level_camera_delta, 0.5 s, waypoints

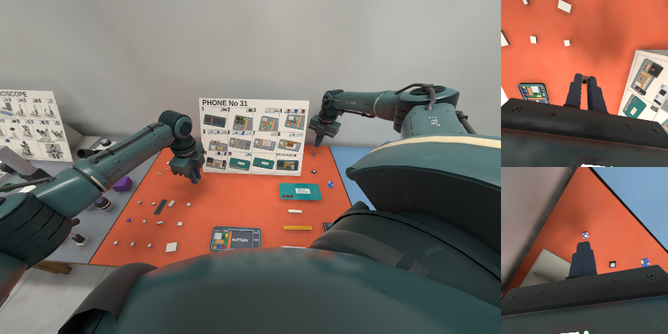R 305 488 598, 1 100 0, 74 -1 -67, 0. L -184 442 361, 0 100 0, 27 0 96, 11. Base. Head -34 47. Camera 557, 0 73 68, 100 0 0

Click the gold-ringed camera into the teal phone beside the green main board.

R500500500 L560550348500486500498 B500500500 E501500
